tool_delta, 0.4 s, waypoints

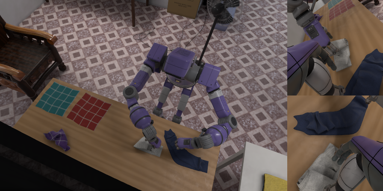R 67 1292 403, -38 91 15, 84 41 -34, 57, tips 15 11 124, 24 83 126, 7 83 125, -10 41 66. L 259 1222 361, 0 100 -1, 98 0 -18, 24, tips 15 -19 124, 15 -74 125, 7 -43 74, -10 -40 66. Base. Camera 2184, 1 86 52, 100 -1 0

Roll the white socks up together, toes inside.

R499460506444502506499t500500500i500500500m500500500r500500500 L500500500500500500501t500500500i500500500m500500500r500500500 B500500500
